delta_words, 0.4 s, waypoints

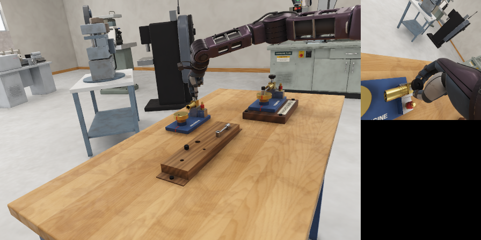R 31 265 1008, 0 100 0, -20 0 98, 19, tips 10 23 104, 20 55 105, 5 54 105, -8 35 47, -18 35 43. Camera 379, -3 35 94, 100 10 0

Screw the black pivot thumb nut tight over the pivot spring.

R near 1 cw 5 close 16t511525491i498487496m500490496r499501500l500500500
